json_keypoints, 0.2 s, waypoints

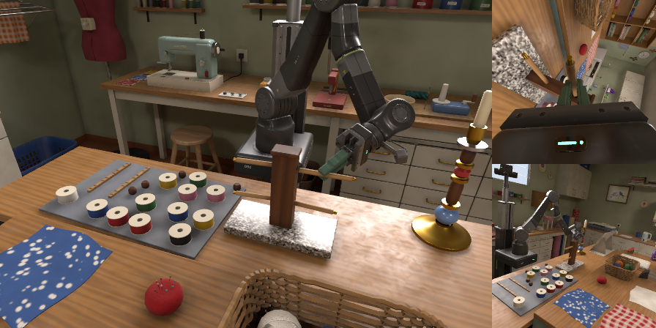R 534 225 190, 68 -60 -41, 50 -2 87, 10. Base. Camera 1212 255 570, -84 -27 -48, -31 95 0
{"arm": {"points": [451.9, 297.9, 239.0, 526.4, 225.8, 176.7, 541.5, 225.1, 202.9]}, "base": [0.0, 0.0, 0.000]}

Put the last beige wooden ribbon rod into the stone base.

{"arm": {"points": [452.0, 290.5, 239.2, 529.1, 218.3, 181.3, 539.2, 217.9, 198.9]}}
